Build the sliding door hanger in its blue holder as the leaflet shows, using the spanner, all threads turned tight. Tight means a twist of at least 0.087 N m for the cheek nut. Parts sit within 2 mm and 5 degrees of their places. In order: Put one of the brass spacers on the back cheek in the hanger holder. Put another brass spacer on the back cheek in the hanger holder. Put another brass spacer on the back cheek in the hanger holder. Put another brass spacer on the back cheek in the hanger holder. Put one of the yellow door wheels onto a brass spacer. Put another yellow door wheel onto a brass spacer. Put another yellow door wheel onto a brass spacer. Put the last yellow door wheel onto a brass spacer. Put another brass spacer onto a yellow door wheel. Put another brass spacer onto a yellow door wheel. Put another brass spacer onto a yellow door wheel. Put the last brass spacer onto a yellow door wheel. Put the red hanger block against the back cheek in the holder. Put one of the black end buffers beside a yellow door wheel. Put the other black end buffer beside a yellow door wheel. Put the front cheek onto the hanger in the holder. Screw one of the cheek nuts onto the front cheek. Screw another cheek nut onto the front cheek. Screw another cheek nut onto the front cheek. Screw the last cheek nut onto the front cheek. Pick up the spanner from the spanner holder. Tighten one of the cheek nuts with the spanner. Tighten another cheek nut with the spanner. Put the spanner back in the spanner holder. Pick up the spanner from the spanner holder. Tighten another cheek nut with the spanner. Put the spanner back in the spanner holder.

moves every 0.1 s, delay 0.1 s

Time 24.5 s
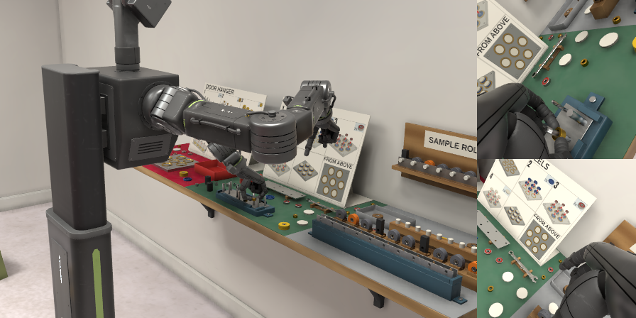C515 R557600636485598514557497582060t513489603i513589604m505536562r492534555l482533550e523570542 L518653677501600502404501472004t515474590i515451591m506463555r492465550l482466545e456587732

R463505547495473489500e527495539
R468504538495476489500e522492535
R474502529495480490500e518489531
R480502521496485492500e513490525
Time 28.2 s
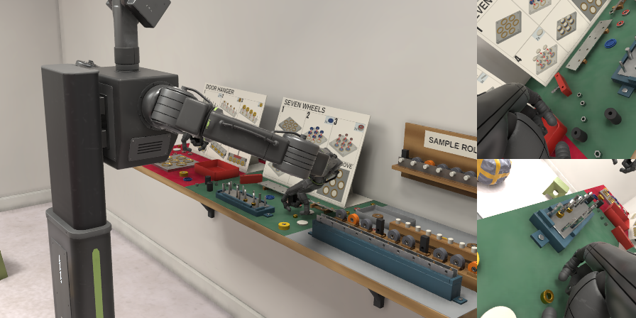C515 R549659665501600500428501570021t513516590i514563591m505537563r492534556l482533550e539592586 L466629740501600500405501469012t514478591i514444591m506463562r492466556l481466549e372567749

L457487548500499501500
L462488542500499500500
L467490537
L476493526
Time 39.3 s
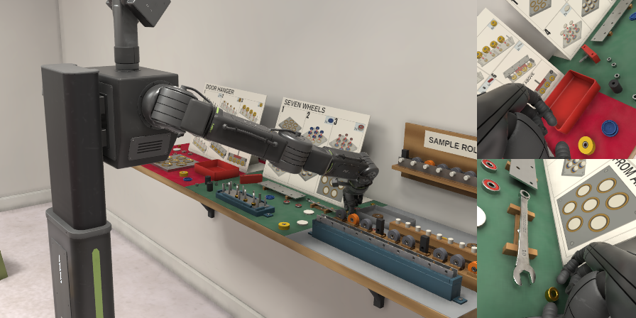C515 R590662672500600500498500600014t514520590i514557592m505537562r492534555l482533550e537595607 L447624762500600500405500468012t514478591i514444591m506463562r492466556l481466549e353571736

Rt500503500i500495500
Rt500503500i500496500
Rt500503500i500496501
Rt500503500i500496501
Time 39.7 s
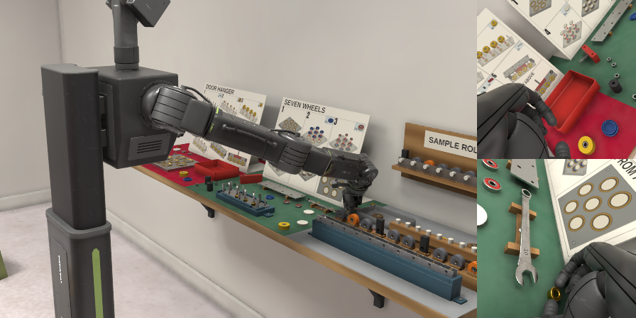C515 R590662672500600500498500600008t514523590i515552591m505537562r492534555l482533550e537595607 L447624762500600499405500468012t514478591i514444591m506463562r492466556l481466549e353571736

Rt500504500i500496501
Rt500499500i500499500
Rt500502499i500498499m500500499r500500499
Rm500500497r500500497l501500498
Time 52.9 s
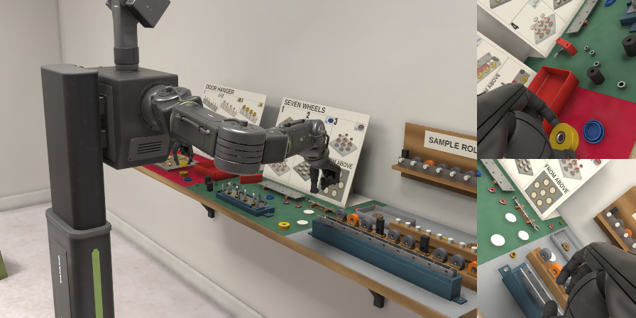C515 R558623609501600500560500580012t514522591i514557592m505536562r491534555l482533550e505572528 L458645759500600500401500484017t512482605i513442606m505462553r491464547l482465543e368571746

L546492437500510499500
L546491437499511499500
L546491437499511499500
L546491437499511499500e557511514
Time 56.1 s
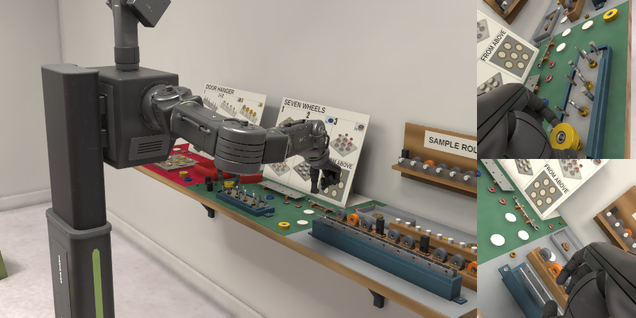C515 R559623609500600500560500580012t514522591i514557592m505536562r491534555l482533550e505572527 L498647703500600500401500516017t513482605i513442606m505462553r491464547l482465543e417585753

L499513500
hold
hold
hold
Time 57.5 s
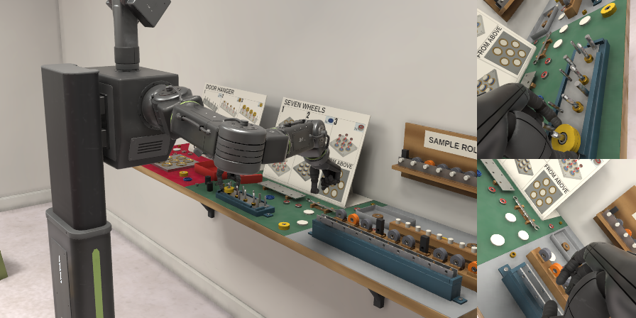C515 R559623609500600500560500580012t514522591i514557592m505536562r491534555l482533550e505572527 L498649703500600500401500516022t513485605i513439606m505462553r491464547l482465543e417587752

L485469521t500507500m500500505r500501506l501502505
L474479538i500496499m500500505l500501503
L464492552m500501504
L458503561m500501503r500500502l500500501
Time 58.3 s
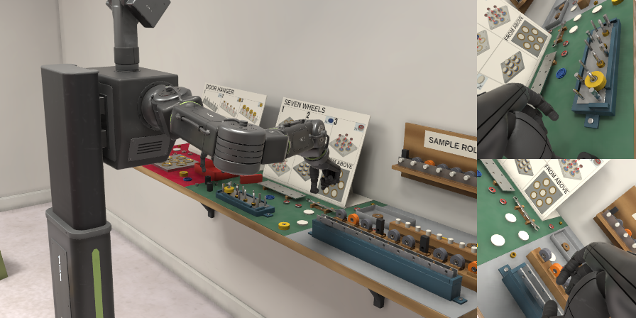C515 R558623609500600500560500580012t514522591i514557592m505536562r491534555l482533550e505572527 L483642727501600500401501516035t513493604i513428605m505463562r491466554l482467548e393576755

L455513566l500500501
L455513566r500501501
L456512565l501500501
L457512563
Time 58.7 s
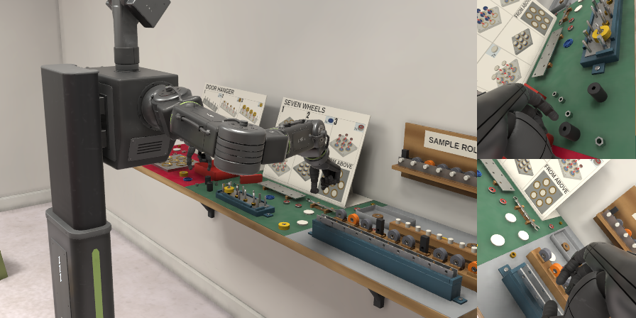C515 R558623609500600500560500580012t514522591i514557592m505536562r491534555l482533550e505572527 L470646747500600500401501516035t513493604i513428605m505463562r491466555l482467549e379573751

L462512556
L468513548
L477514533
L485515520
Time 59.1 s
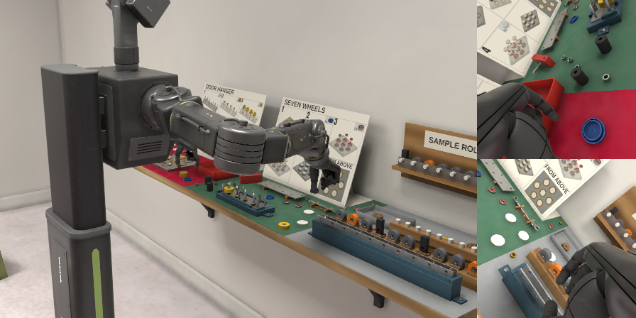C515 R558623609500600500560500580012t514522591i514557592m505536562r491534555l482533550e505572528 L459650765501600499401501516035t513493604i513428605m505463562r491466556l482467550e374572749

L492511510
hold
hold
hold
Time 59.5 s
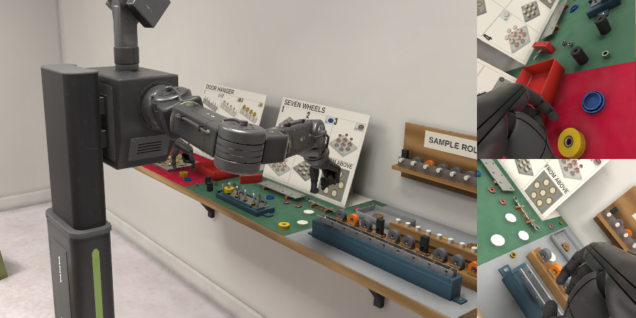C515 R558623609500600500560500580012t514522591i514557592m505536562r491534555l482533550e505572528 L455654771501600500401501516035t513493604i513428605m505463562r491466556l482467550e374573749

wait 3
L500500498
hold
hold
L500499499
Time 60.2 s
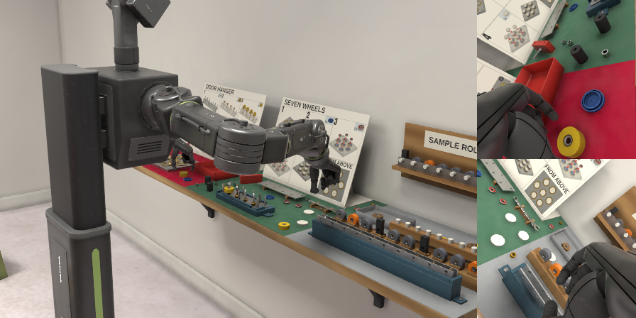C515 R558623609500600500560500580012t514522591i514557592m505536562r491534555l482533550e505572528 L455654771500600500401500516035t513493604i513428605m505463562r491466556l482467550e374574749

L500499499
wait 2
L500505500t500496500i500504500
L500510500t500494500i500506500
L500511500i500506500
L499509500t500495500i500505500
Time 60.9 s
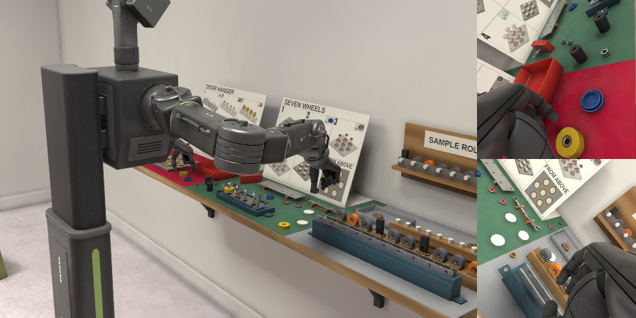C515 R558623609500600500560500580012t514522591i514557592m505536562r491534555l482533550e505572528 L455655770500600500401500516031t513491604i513432605m505463562r491466556l482467550e375574750

L499505500500500501500t500496500i500504500
Lt500496500i500505500
Lt500496500
L499500499500500500500i500504500
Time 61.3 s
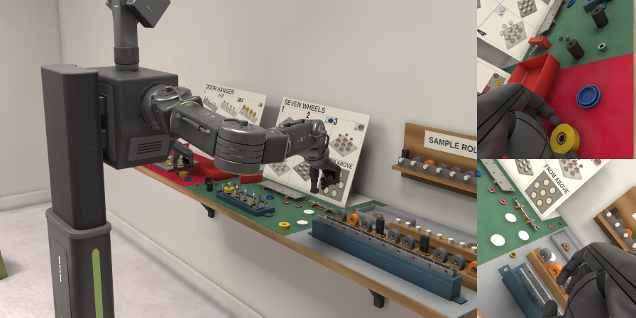C515 R558623609500600500560500580012t514522591i514557592m505536562r491534555l482533550e505572528 L455658771500600500401500516022t513485604i513438605m505463562r491466556l482467550e376575750

Lt500497500i500504500
Lt500497500
Lt500499500i500501500
Lt500494499i500505499m500500498r500500498l500500499
Lt500492499i500508498m500500497l500500498
Li501508498r500500497
L500499500t500491498i501509498m500500497l501500498
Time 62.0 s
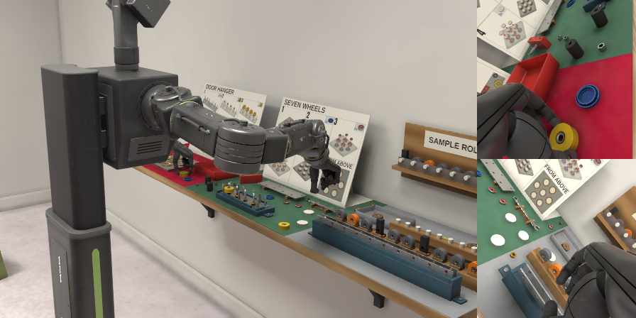C515 R558623609500600500560500580012t514522591i514557592m505536562r491534555l482533550e505572528 L455658771500600500401500516017t513482604i513441605m505463560r491467554l482467548e376575750

L500495500r500500498l501500498
L500491499t501491499m500500497r500500498
L500484498r500500498l500500498
L502478495
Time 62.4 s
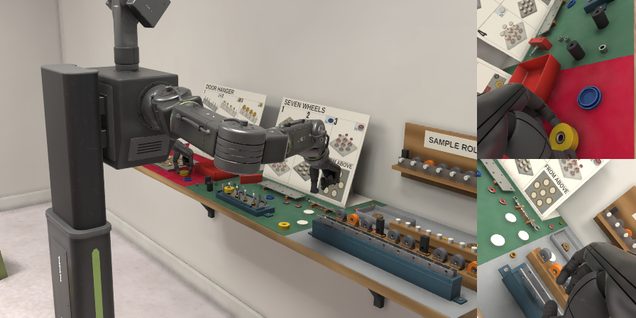C515 R558623609500600500560500580012t514522591i514557592m505536562r491534555l482533550e505572528 L455657770500600500401500516017t513482604i513441605m505463557r492467552l483467546e376575750

L508475487m500500498r500500498l500500498
L515476476
L523481464
L530485455m500499498r500499498l500499499e510496505
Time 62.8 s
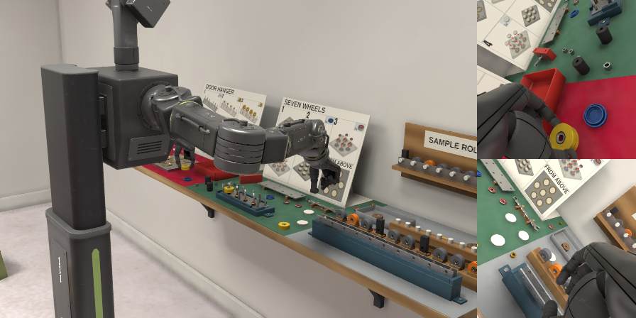C515 R558623609501600500560500580012t514522591i514557592m505536562r491534555l482533550e505572528 L458650766500600500401500516017t513482605i513441605m505463555r492467550l482467544e374573749

L535488447e516498507
L538489442e523500509
L540490439e527503510
L541490437e534502512
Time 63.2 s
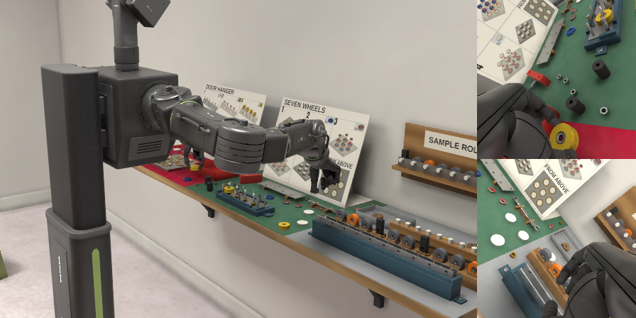C515 R558623609500600500560500580012t514522591i514557592m505536562r491534555l482533550e505572528 L468646751499600500401499516017t513482605i513441605m505462553r492466548l482466543e377572751

L541490437e540506511
L540490437e546508510
L540489438e549511508
L540490438e554513506
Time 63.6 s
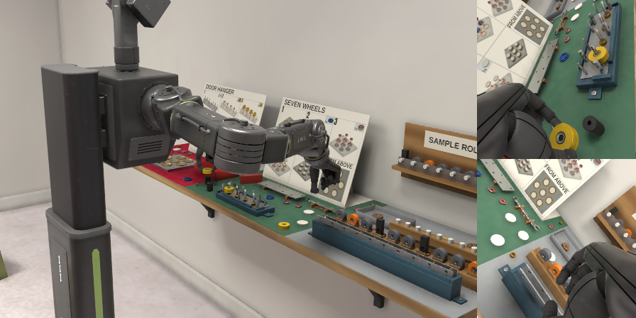C515 R558623609500600500560500580012t514522591i514557592m505536562r491534555l482533550e505572528 L480644732499600500401499516017t513482605i513441605m505462553r492466548l482466543e389574754

L541490438e560513503
L541490437e563513500
L540490439e564513496
L537491441e564513491
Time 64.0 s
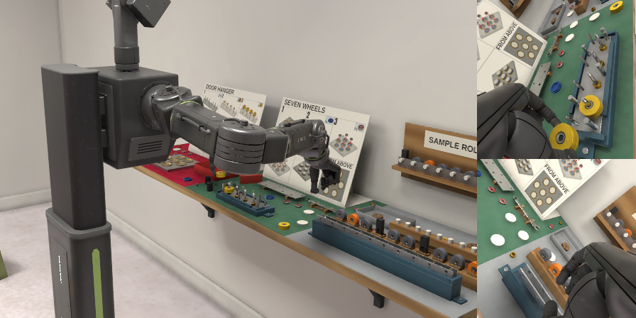C515 R558623609500600500560500580012t514522591i514557592m505536562r491534555l482533550e505572528 L493641713499600500401499516017t513482605i513441605m505462553r492466548l482466543e406577755

L533494448e557512489
L527497456e548511488
L519503469
L511507481500500499500
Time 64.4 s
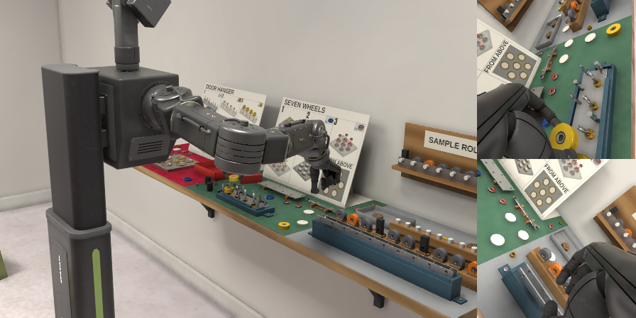C515 R559623609500600500560500580012t514522591i514557592m505536562r491534555l482533550e505572527 L503639697499600500401499516017t513482605i513441605m505462553r492466548l482466543e424581752

L504507491
Lt499491498r500499499l500499499
L499502499
hold
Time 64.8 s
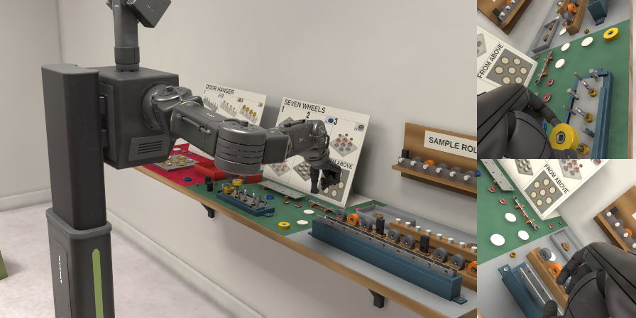C515 R558623609500600500560500580012t514522591i514557592m505536562r491534555l482533550e505572527 L505641693500600500401500516017t512482605i513441605m505462553r492465548l482465543e429583750

hold
Lt501491498r500499500
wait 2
L498500501
L498500502
hold
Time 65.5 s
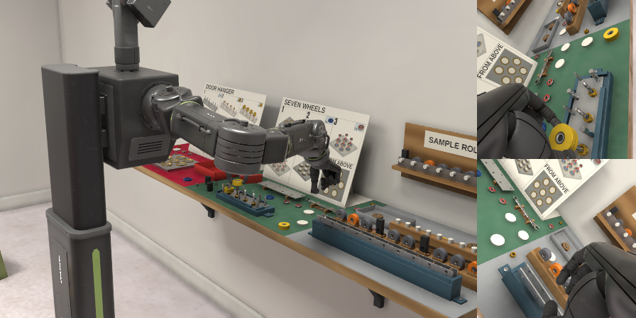C515 R559623609500600500560500580012t514522591i514557592m505536562r491534555l482533550e505572527 L505641693500600500401500516017t512482604i513441605m505462553r492464547l482465543e429584750

hold
hold
hold
L498501500499500500500
L498502500498500500500t502491499i501508499
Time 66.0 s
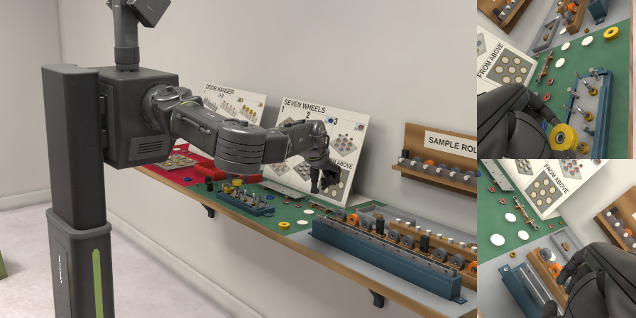C515 R559623609500600500560500580012t514522591i514557592m505536562r491534555l482533550e505572527 L505642694500600500401500516017t512482604i513441605m505462553r492464547l482465543e429584750

L498504500
L498506500
L499510501
L499514500
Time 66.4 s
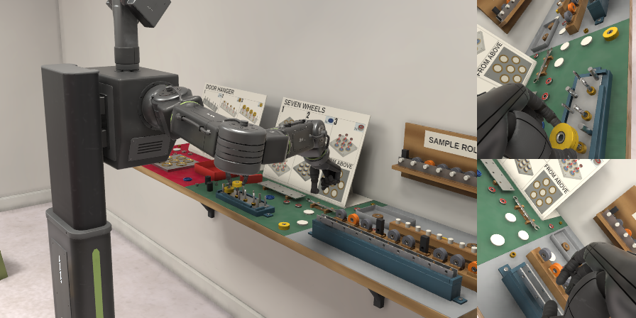C515 R559623609500600500560500580012t514522591i514557592m505536562r491534555l482533550e505572527 L505643694500600498401500516017t513481605i512441605m505462553r492464547l482465543e428584750

L499516500
L498516500
L498515500500500500500
L498513500
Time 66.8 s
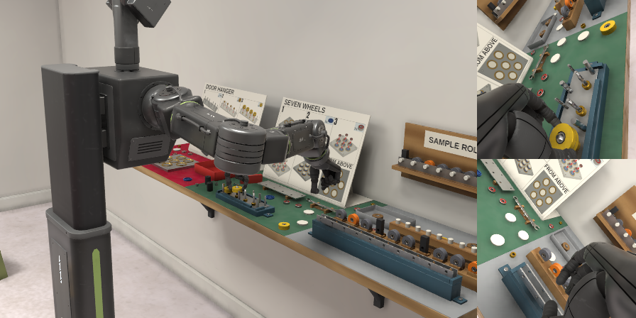C515 R559623609500600500560500580012t514522591i514557592m505536562r491534555l482533550e505572527 L505648694500600498401500516017t513481605i513441605m505462553r492464547l482465543e428587749

L499509500
hold
hold
hold
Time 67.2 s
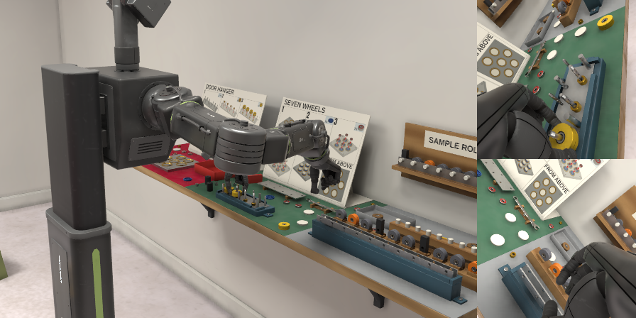C515 R558623609500600500560500580012t514522591i514557592m505536562r491534555l482533550e505572527 L505651694500600498401500516017t513481605i513441605m505462553r492464547l482465543e428589749

L499499500t500494499i501507499
Lt500498500i500502500
Lt500501500i500499500
L499498500t500501500i500499500
L499494500t500502500i500498500
L499489500t500502500i500498500
L501481496t500505500i500494500m500500501r500501501l500501501
L505474491t500510500i500490500m500501505r500502503e512485500
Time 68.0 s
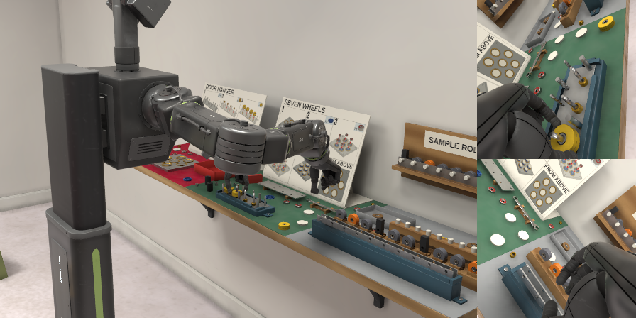C515 R559623609500600500560500580012t514522591i514557592m505536562r491534555l482533550e505572527 L505649694500600498401500516021t512484605i512438606m505462553r492464547l482465543e428588749

L514472478500501500500t500508500m500502506r500501505l500502504
L523474465500502500500m500501506r500501504
L531478453m500500504
L536482446501503500500m500500503r500500502l501501502
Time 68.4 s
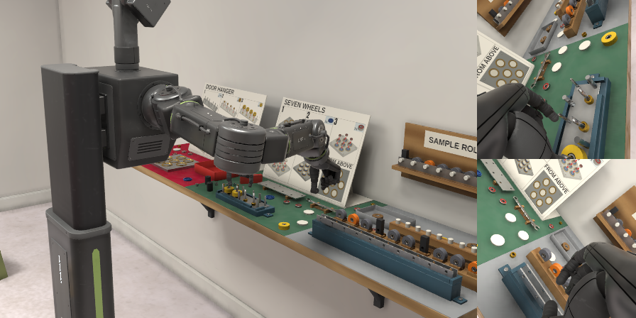C515 R558623609500600500560500580012t514522591i514557592m505536562r491534555l482533550e505572527 L508642689500600498401500516034t512493605i512429606m505464559r492466552l482467546e434585748

L538489442m500500502r500500502l501501502e559501463
L538496440501503499500e557503458
L537508442501503499500r500500502l500500501
L536520444500503499500l500500501
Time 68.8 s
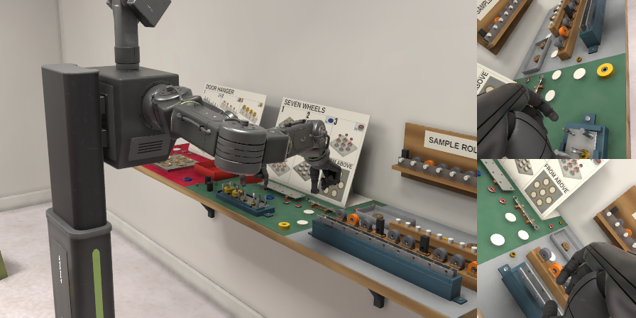C515 R559623609500600500560500580012t514522591i514557592m505536562r491534555l482533550e505572527 L519638672499600499402499519034t512493605i512429606m505464562r492466554l482468548e451585737

L534528446500503499500
L532532449500503498500l500499501
L529531454
L525527461500502498500e517527454
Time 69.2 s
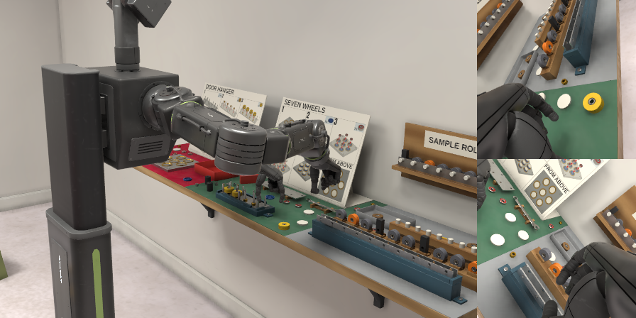C515 R559623609500600500560500580012t514522591i514557592m505536562r491534555l482533550e505572528 L530645655499600500402499522034t512493605i512429606m505464562r492466555l482468549e464590722

L520522469e509529461
L514517477500501499500e503528468
L508511486e500521478
L504506493
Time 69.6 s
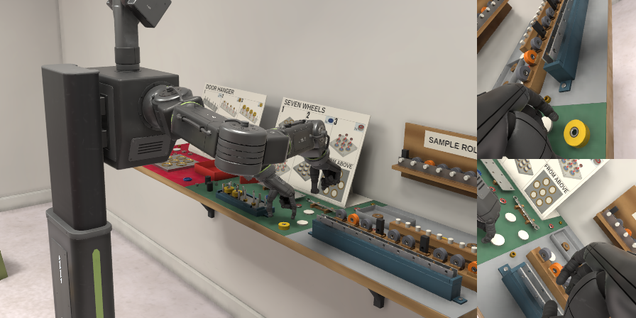C515 R559623609500600500560500580012t514522591i514557592m505536562r491534555l482533550e505572527 L537652644499600500403499524035t512493605i512429606m505464562r492466555l482467550e468598709

hold
hold
hold
hold
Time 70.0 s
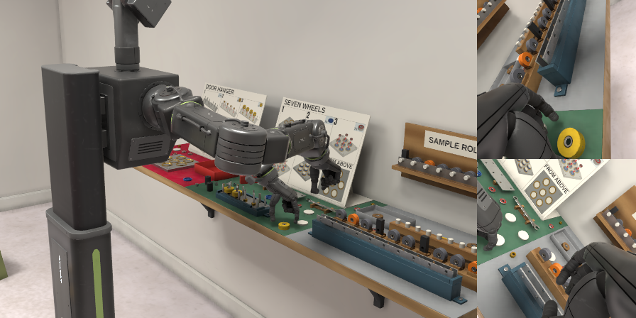C515 R559623609500600500560500580012t514522591i514557592m505536562r491534555l482533550e505572528 L539654642500600500403500524035t512493605i512429606m505464562r492466555l482467550e468601706

L499505501t500499500i500501500
L499510501t500497500i500503500e495511496
L499512501e494514494
L499510501t500497500i500503500e494515494
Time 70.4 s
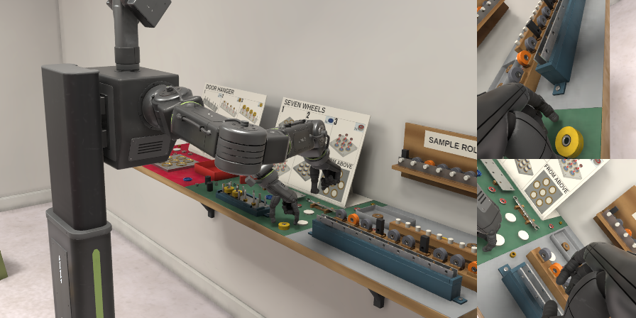C515 R559623609500600500560500580012t514522591i514557592m505536562r491534555l482533550e505572527 L539656642500600500403500524032t512492605i512430606m505464562r492466555l482467550e467602706

L498506500t500497500i500504500
Lt500497500i500505500
Lt500497500i500506500
Lt500496500i500506500
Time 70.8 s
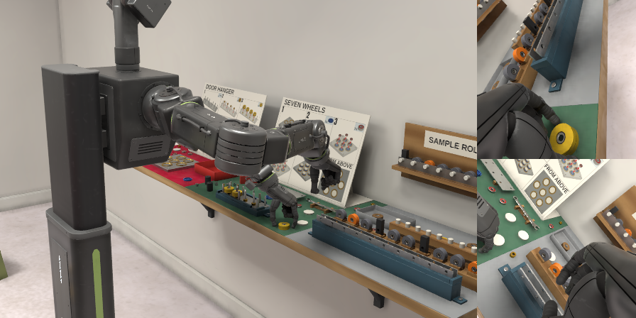C515 R559623609500600500560500580012t514522591i514557592m505536562r491534555l482533550e505572527 L539658642500600500403500524026t513488605i512435606m505464562r492466555l482467550e466606705

Lt500496500i500507500
Lt500496500i500507500
Lt500495500i500507500
Lt500498499i500503499
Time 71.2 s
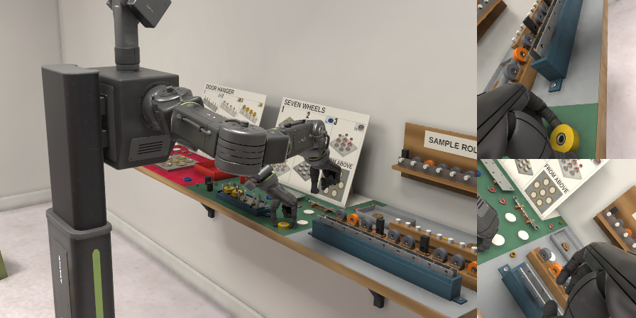C515 R559623609500600500560500580012t514522591i514557592m505536562r491534555l482533550e505572527 L539658642500600500403500524019t513485605i512442606m505464562r492466555l482467550e466606704

Lt500494499i501507498m500500499r500500499
Lt501489498i502511497m500500497r500500497l500500498
Ll501500498
Lm500500497
Lm500500497r500500498l501500498
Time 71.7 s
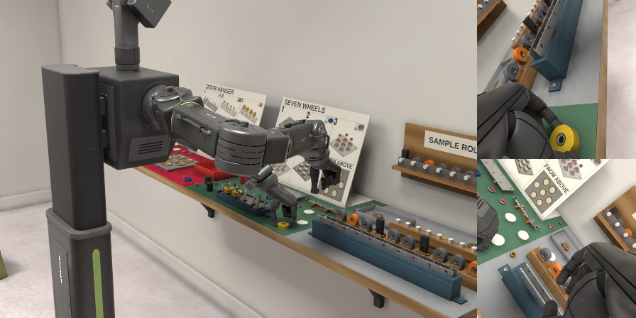C515 R559623609500600500560500580012t514522591i514557592m505536562r491534555l482533550e505572527 L539658642500600500403500524018t513484605i513444606m505464559r492466553l482467548e466606704

L499495501r500500498
L498490502
L495484507500498500500m500500497r500500498l500500498
L491480513500495499500
